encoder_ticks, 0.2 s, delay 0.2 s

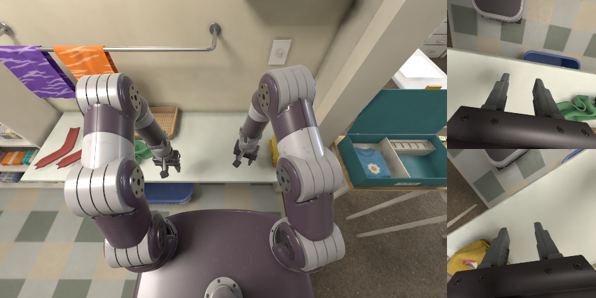R joints -16 41 8 117 -7 10 43, 412 -93 159, 8 0 -100, 34 94 3, 45. L joints 7 24 35 109 0 12 -8, 369 225 154, 1 0 -100, 1 100 0, 43. Torso joints 814. Base. Head 0 57. Camera 12 -1 876, 54 0 -84, 0 -100 0
1864,2512,2138,3381,1965,2160,2538,45,2127,2319,2444,3293,2052,2180,1957,43,814,0,0,2048,2049,2701

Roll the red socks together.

1863,2512,2138,3381,1963,2160,2540,45,2128,2319,2444,3292,2054,2180,1955,43,814,12,105,2048,2049,2701
